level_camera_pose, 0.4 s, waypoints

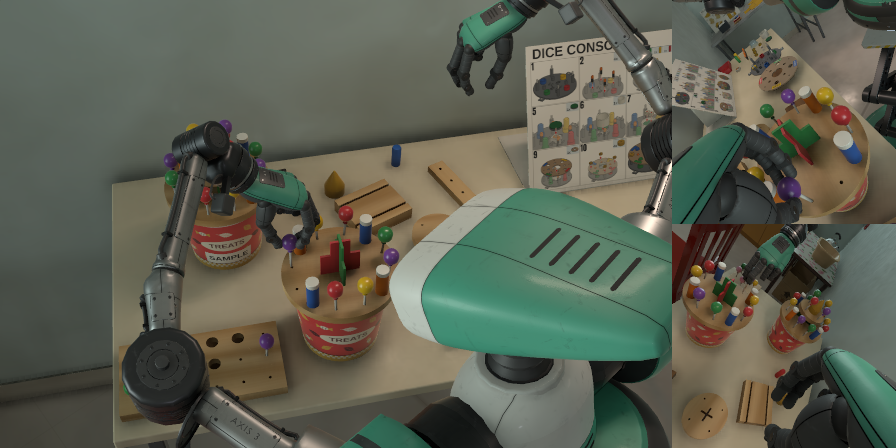R 231 770 1030, 1 100 0, -98 1 -21, 22, tips 15 28 125, 24 65 126, 7 65 126, -10 40 66, -22 40 59. L -77 895 799, 3 100 -5, -98 2 -19, 17, tips 15 -31 124, 24 -63 125, 7 -64 125, -10 -43 56, -22 -42 51. Base. Camera 1126, 0 73 68, 100 0 0
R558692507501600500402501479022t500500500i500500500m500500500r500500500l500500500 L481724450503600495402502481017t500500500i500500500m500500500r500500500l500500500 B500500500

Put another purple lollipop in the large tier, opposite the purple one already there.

Rl501500500 L481726450503600495402502481002t501489497i499505499m500506498
